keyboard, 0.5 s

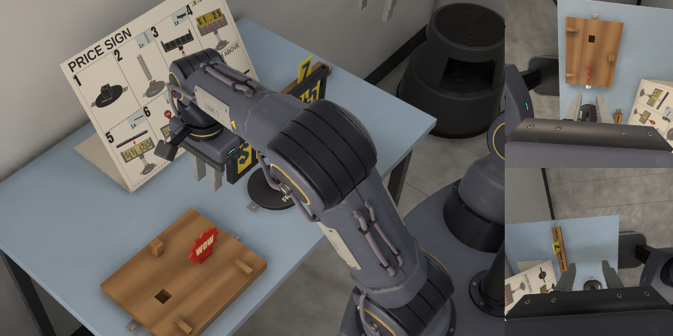R 248 794 1125, 0 100 0, 76 0 -65, 49. L -72 853 727, 1 100 0, -76 0 65, 26. Base. Camera 1086, 0 75 66, 100 0 0

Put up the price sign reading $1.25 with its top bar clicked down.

L> a13 f86 s18
